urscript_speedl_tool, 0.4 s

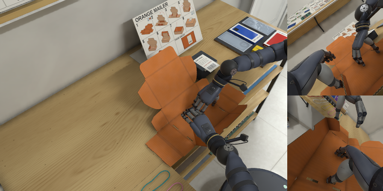R 290 988 749, -2 100 0, -77 -1 -63, 84, tips 13 -3 124, 21 96 125, 4 95 125, -13 97 121, -28 98 106. L 204 901 615, -27 78 56, 34 62 -70, 86, tips 16 4 124, 21 -96 125, 4 -96 125, -12 -97 122, -28 -97 106. Base. Camera 1855, 0 76 65, 100 0 0

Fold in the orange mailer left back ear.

speedl(in_tool([0.000, 0.000, 0.000, 0.00, 0.00, 0.00]), a=5) # right
rq_move(37) # right
set_thumb([0.000, 0.000, 0.000]) # right
set_index([0.000, 0.000, 0.000]) # right
set_middle([0.000, 0.000, 0.000]) # right
set_ring([0.000, 0.000, 0.000]) # right
set_little([0.000, 0.000, 0.000]) # right
speedl(in_tool([-0.131, -0.003, -0.040, -0.15, 0.02, -0.03]), a=5) # left
rq_move(31) # left
set_thumb([0.001, -0.006, 0.000]) # left
set_index([0.000, 0.000, 0.000]) # left
set_middle([0.000, 0.000, 0.000]) # left
set_ring([0.000, 0.000, 0.000]) # left
set_little([0.000, 0.000, 0.000]) # left
set_base([0.000, 0.000, 0.000])
